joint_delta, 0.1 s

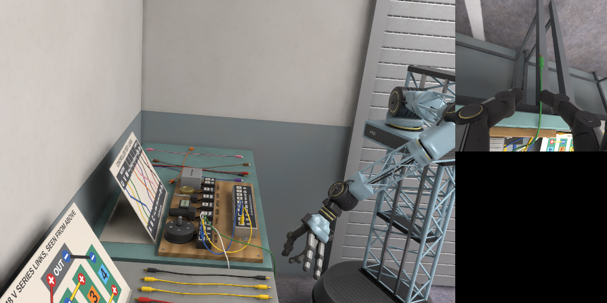R joints -68 80 -47 111 -20 -27 -3, 730 253 789, 64 -3 -76, 5 100 0, 23, tips 0 -24 176, 30 125 157, 0 22 178, -30 125 157. Torso joints 625. Base. Camera 1528 1372 1612, -40 -86 -32, -92 39 8

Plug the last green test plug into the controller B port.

R511502509485491510501502t500498500i500500500m500501501r500500500 B500500500
